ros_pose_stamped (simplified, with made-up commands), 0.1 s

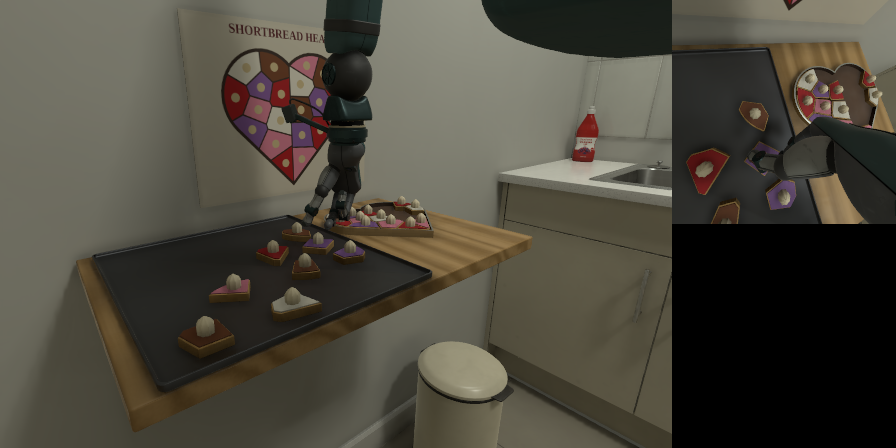R 453 -12 45, -25 54 -80, 34 -72 -60, 0, tips 55 36 119, 20 43 118, 5 40 64. Base. Camera 26 406 234, 68 -68 -30, -71 -71 -1
pose: {position: {x: 0.4534, y: -0.0118, z: 0.0454}, orientation: {x: -0.925, y: -0.208, z: 0.068, w: 0.309}}
gripper: {position: 0.0000}
thumb: {thumb_x: 0.0551, thumb_y: 0.0361, thumb_z: 0.1191}
index: {index_x: 0.0202, index_y: 0.0430, index_z: 0.1179}
middle: {middle_x: 0.0051, middle_y: 0.0400, middle_z: 0.0643}
base: {forward: 0.0000, left: 0.0000, turn_left: 0.000}

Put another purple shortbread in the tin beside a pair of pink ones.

pose: {position: {x: 0.4536, y: -0.0127, z: 0.0373}, orientation: {x: -0.926, y: -0.208, z: 0.068, w: 0.309}}
thumb: {thumb_x: 0.0552, thumb_y: 0.0342, thumb_z: 0.1191}
index: {index_x: 0.0202, index_y: 0.0428, index_z: 0.1178}
middle: {middle_x: 0.0051, middle_y: 0.0401, middle_z: 0.0643}
base: {forward: 0.0002, left: 0.0000, turn_left: 0.000}
